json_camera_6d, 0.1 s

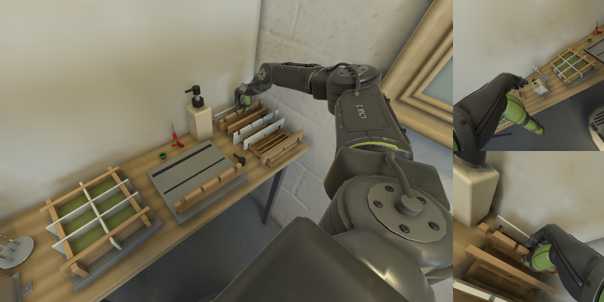R 64 -170 853, -1 68 73, -62 -58 53, 8, tips 15 34 124, 24 56 126, 7 56 125, -10 40 63, -21 39 57. L -346 167 67, 0 68 73, 66 55 -51, 96, tips 15 12 123, 21 -106 124, 4 -106 125, -13 -107 122, -28 -104 102. Base. Head -41 47. Camera 1339, 0 -68 -73
{"right": {"position": [0.064, -0.170, 0.853], "rotation": [-0.787, 0.445, -0.428, -0.617, -0.580, 0.531], "gripper": 0.008, "thumb": [0.015, 0.034, 0.124], "index": [0.024, 0.056, 0.126], "middle": [0.007, 0.056, 0.125], "ring": [-0.010, 0.040, 0.063], "little": [-0.021, 0.039, 0.057]}, "left": {"position": [-0.346, 0.167, 0.067], "rotation": [0.755, -0.482, 0.446, 0.656, 0.553, -0.513], "gripper": 0.096, "thumb": [0.015, 0.012, 0.123], "index": [0.021, -0.106, 0.124], "middle": [0.004, -0.106, 0.125], "ring": [-0.013, -0.107, 0.122], "little": [-0.028, -0.104, 0.102]}, "base": [0.000, 0.000, 0.000], "head": [-0.716, 0.822]}

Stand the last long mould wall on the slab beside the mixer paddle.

{"right": {"position": [0.065, -0.188, 0.834], "rotation": [-0.787, 0.445, -0.428, -0.617, -0.580, 0.531], "gripper": 0.000, "thumb": [0.016, 0.045, 0.121], "index": [0.022, 0.048, 0.124], "middle": [0.006, 0.051, 0.122], "ring": [-0.010, 0.040, 0.061], "little": [-0.020, 0.040, 0.054]}, "left": {"position": [-0.346, 0.167, 0.067], "rotation": [0.755, -0.482, 0.445, 0.656, 0.554, -0.512], "gripper": 0.096, "thumb": [0.015, 0.012, 0.123], "index": [0.021, -0.106, 0.124], "middle": [0.004, -0.106, 0.125], "ring": [-0.013, -0.107, 0.122], "little": [-0.028, -0.104, 0.102]}, "base": [0.000, 0.000, 0.000], "head": [-0.716, 0.822]}
